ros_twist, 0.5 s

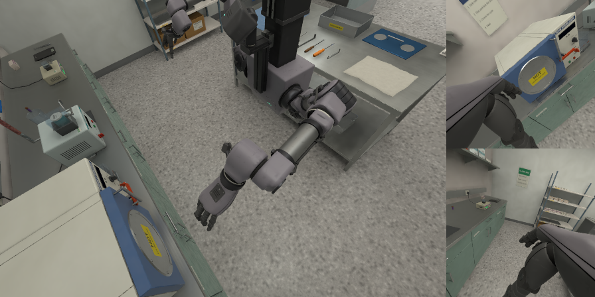R 382 -469 1332, 38 -13 -92, -9 -99 10, 96, tips 15 -12 123, 26 105 124, 5 106 125, -16 106 122, -40 102 103. L 592 425 1331, 0 0 -100, -100 0 0, 96, tips 15 12 123, 26 -105 124, 5 -106 125, -16 -106 122, -40 -102 103. Base. Camera 612 632 1925, -20 -51 -84, -85 52 -12

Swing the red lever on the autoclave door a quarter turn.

right_twist: {linear: {x: 0.000, y: 0.000, z: 0.000}, angular: {x: 0.00, y: 0.00, z: 0.00}}
right_gripper: {position: 0.096}
right_thumb: {thumb_x: 0.000, thumb_y: 0.000, thumb_z: 0.000}
right_index: {index_x: 0.000, index_y: 0.000, index_z: 0.000}
right_middle: {middle_x: 0.000, middle_y: 0.000, middle_z: 0.000}
right_ring: {ring_x: 0.000, ring_y: 0.000, ring_z: 0.000}
right_little: {little_x: 0.000, little_y: 0.000, little_z: 0.000}
left_twist: {linear: {x: 0.000, y: 0.000, z: 0.000}, angular: {x: 0.00, y: 0.00, z: 0.00}}
left_gripper: {position: 0.096}
left_thumb: {thumb_x: 0.000, thumb_y: 0.000, thumb_z: 0.000}
left_index: {index_x: 0.000, index_y: 0.000, index_z: 0.000}
left_middle: {middle_x: 0.000, middle_y: 0.000, middle_z: 0.000}
left_ring: {ring_x: 0.000, ring_y: 0.000, ring_z: 0.000}
left_little: {little_x: 0.000, little_y: 0.000, little_z: 0.000}
cmd_vel: {linear: {x: 0.047, y: 0.111}, angular: {z: -0.239}}
